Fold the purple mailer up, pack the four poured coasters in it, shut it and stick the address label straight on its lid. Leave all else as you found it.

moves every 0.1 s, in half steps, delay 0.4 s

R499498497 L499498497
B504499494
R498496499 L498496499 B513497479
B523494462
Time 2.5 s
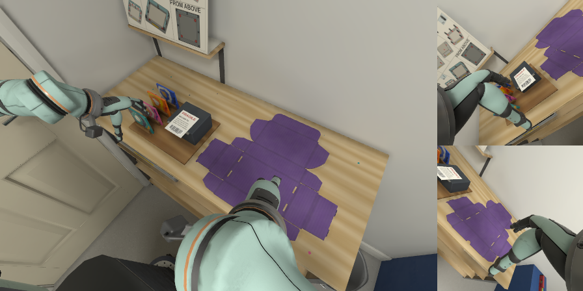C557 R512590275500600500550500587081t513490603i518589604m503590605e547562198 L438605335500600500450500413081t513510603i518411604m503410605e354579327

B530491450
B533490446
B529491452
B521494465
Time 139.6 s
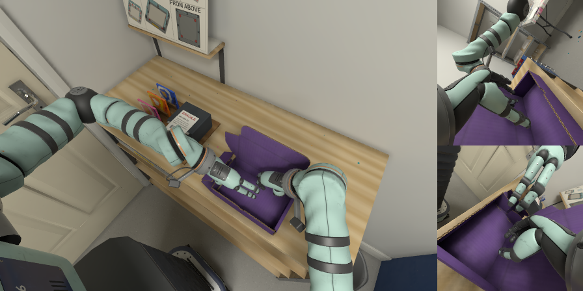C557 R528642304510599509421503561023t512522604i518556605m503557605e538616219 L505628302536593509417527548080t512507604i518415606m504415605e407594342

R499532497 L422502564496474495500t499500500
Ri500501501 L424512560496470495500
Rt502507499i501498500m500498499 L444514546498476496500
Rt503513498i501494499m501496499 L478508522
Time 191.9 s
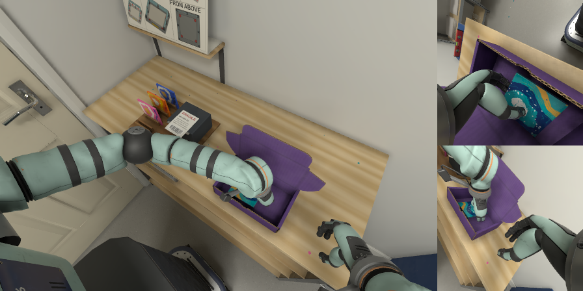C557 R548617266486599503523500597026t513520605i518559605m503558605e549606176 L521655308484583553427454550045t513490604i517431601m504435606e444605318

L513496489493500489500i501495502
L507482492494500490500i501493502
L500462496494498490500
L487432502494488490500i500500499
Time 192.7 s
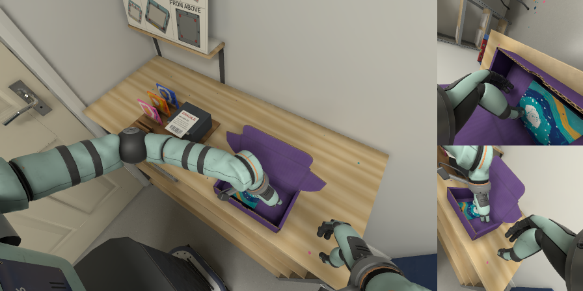C557 R548617266486599503523500597026t513520605i518559605m503558605e549606176 L526650304500591541418477553045t513488604i518430607m504433605e439609321

L435474541499464495500
L431480544500464496500
L431482544499464497500
L431484544499462497500
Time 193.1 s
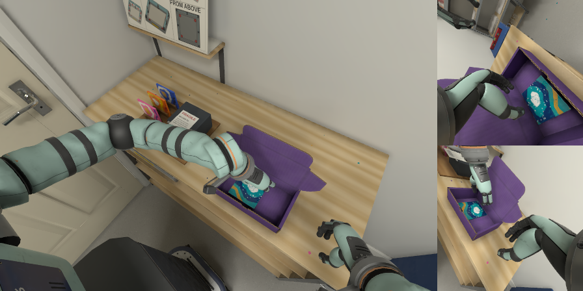C557 R548617266486599503523500597026t513520605i518559605m503558605e549606176 L516634309498593538407484533043t513488604i518433606m504433605e432604329

L431484544501462498500
L433482545502464497500e446494518
L431484548500464496500
L427486551499464497500
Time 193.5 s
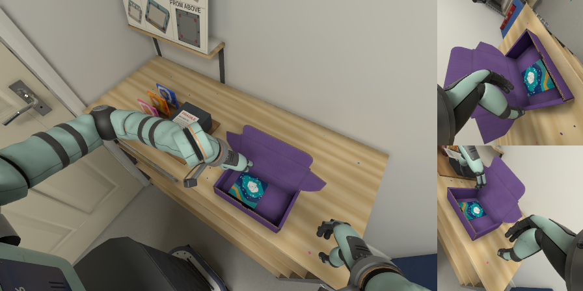C557 R548617266486599503523500597026t513520605i518559605m503558605e549606176 L502630318491593535401488507043t513488604i518433606m504433605e419603335

L423486555499464497500
L420488560501466498500
L418490564501468498500
L418492566504470498500
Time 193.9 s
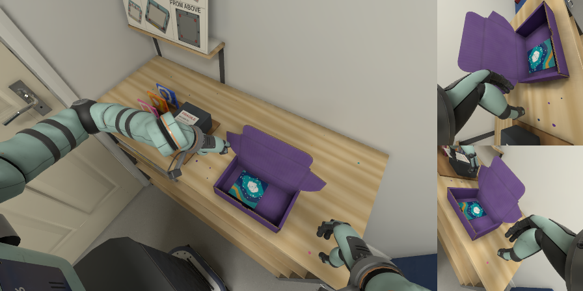C557 R548617266486599503523500597026t513520605i518559605m503558605e549606176 L487627328485594532402492479043t513488604i518433606m504433605e406601340

L420496567503474499500
L422496568503474499500e423482490
L422496568503474499500
L420496567501476498500
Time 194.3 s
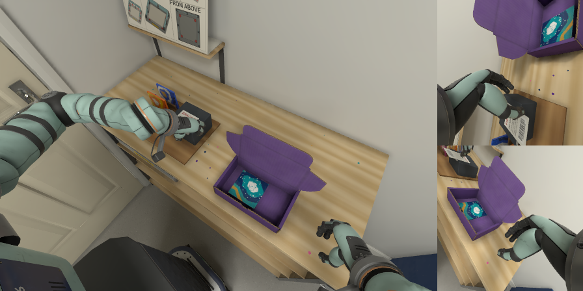C557 R548617266486599503523500597026t513520605i518559605m503558605e549606176 L469625342480594528411494455043t513488604i518433606m504433605e389596342

L420496567501476498500
L422496568504476498500
L422496568504474498500
L423498567503474499500
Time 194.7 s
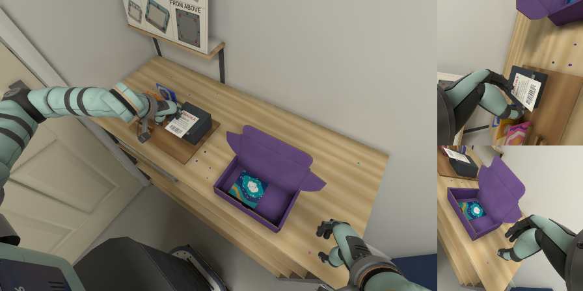C557 R548617266486599503523500597026t513520605i518559605m503558605e549606176 L451625358476594525421496439043t513488604i518433606m504433605e371591340

L427502564503476499500
L450524555503484499500
L478546543502490501500
L494534522
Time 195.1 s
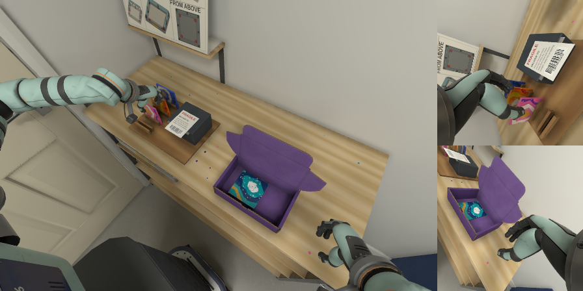C557 R548617266486599503523500597026t513520605i518559605m503558605e549606176 L434625373474594521434499425043t513488604i518433606m504433605e357583335

L500510504
hold
hold
hold
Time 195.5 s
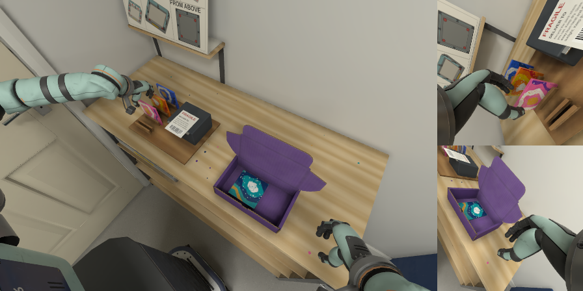C557 R548617266486599503523500597026t513520605i518559605m503558605e549606176 L424632385471594519443499418043t513488604i518433606m504433605e353583333

hold
L501498498
L504496498
hold
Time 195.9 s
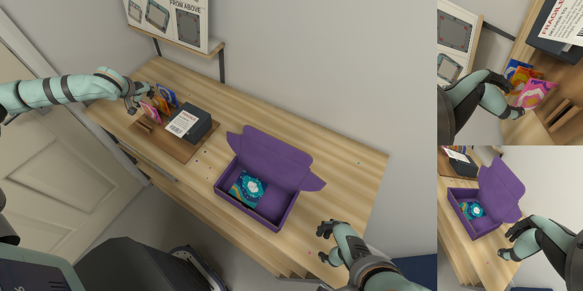C557 R548617266486599503523500597026t513520605i518559605m503558605e549606176 L424632385471594519443500418043t513488604i518433606m504433605e353583333

hold
hold
L499508497t500495500i500505499m500504500
L499520497
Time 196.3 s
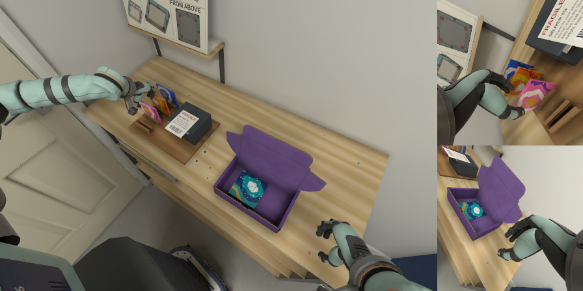C557 R548617266486599503523500597026t513520605i518559605m503558605e549606176 L425632385471594519443500418043t513488604i518433606m504433605e353583333

L499522497i500505500m500504500
L499520497t500496500i500504500m500504500
L498516499t500496500m500504500
L499512497i500504500m500504500
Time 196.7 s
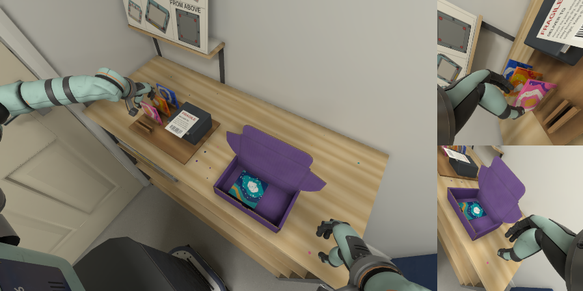C557 R548617266486599503523500597026t513520605i518559605m503558605e549606176 L425634384471594519443500418039t513487604i518436605m504435605e354584333

L499508497t500496500i500504500m500504500
Lt500496500i500504500m500504500
L498500499i500504500m500504500
Lt500496500i500504500m500504500
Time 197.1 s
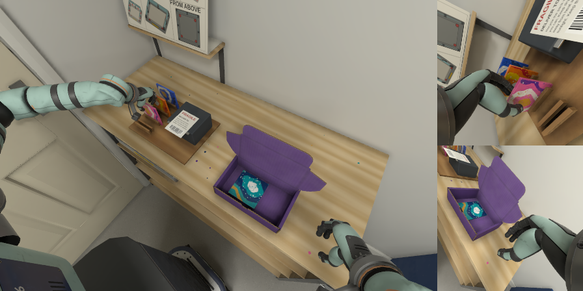C557 R548617266486599503523500597026t513520605i518559605m503558605e549606176 L425638385471594519443500418030t513482604i518440605m504440605e354587333

L499498497t500496500i500504500m500504500
Lt500496500i500504500m500504500
Lt500496500i500504500m500504500
Lt500496500i500504500m500504500
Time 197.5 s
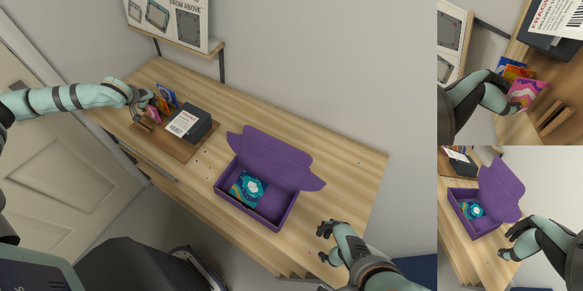C557 R548617266486599503523500597026t513520605i518559605m503558605e549606176 L425640385471594519443500418021t513478604i518445605m504444605e354588333

Lt500496500i500504500m500504500
Lt500496500i500505500m500504500
L498492499t500496500i500505500m500504500
L499486497t500496500m500504500
